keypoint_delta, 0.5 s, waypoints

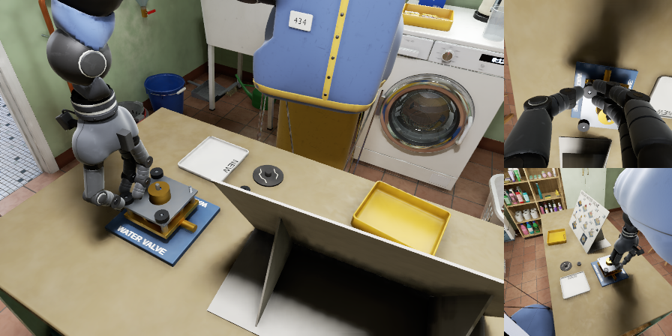R -223 456 438, 0 100 1, 41 0 91, 13, tips 0 -18 176, 15 17 178, -15 18 178. Camera 552, 2 66 75, 100 -3 0

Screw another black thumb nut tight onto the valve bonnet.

R499502502494500528507500474t500511496i500491497m500490497
